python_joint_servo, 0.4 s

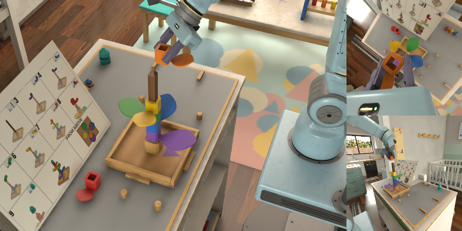R joints -6 -2 13 110 -138 -43 -34, 472 208 351, 47 48 -74, 71 -70 -1, 38. Torso joints 466. Base. Camera 116 1039 1036, 25 -66 -71, -93 -37 1
arm.servo_j([-0.108, -0.043, 0.225, 1.921, -2.404, -0.756, -0.585])
arm.gripper.move(0.038)
torso.move(0.466)
base.move(0.000, 0.000, 0.000)

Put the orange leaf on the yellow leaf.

arm.servo_j([-0.131, 0.027, 0.251, 1.901, -2.431, -0.675, -0.594])
arm.gripper.move(0.029)
